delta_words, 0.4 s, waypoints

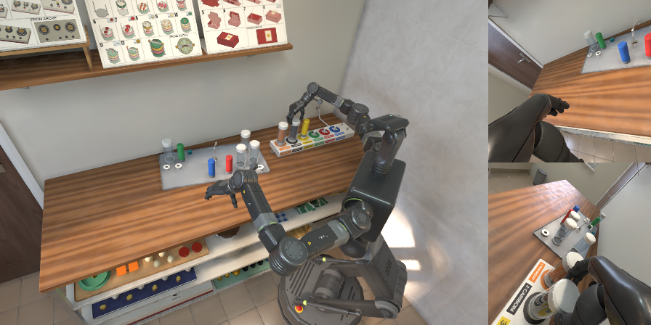R 362 1046 1538, 0 100 0, -92 0 -38, 51, tips 15 10 124, 24 77 125, 6 76 125, -10 40 63, -21 39 56. L -44 955 809, 0 100 0, 86 0 -52, 96, tips 15 12 123, 21 -106 124, 4 -106 125, -13 -107 122, -28 -104 102. Base. Camera 2064, 3 68 74, 100 -4 0

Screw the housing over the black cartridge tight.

R right 1 away 1 cw 40 close 15t501516498i499490499m500491498r500500496l500500497 L right 1 tipaway 0 B500500500
